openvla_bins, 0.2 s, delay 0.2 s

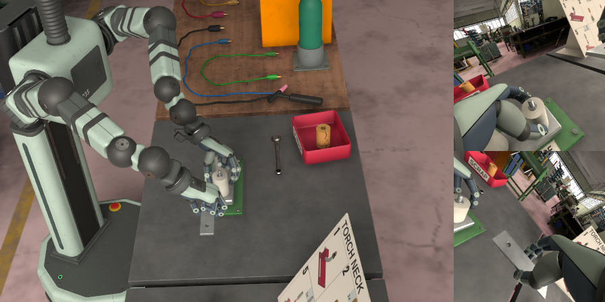R -43 142 1551, 9 75 66, 100 -7 -6, 26, tips 13 19 104, 20 57 105, 5 58 105, -8 36 47. L -15 75 1736, 2 99 15, -100 1 9, 44, tips 12 -10 104, 19 -66 106, 5 -67 106, -9 -36 48. Base. Camera 1247, -8 -76 -65

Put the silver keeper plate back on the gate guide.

128 128 128 128 128 128 37 128 128 128 128 128 128 128 128 128 128 128 128 128 128 128 128 128 128 189 129 127 128 128 128 128 128 128 128 128 129 131 128 128 128
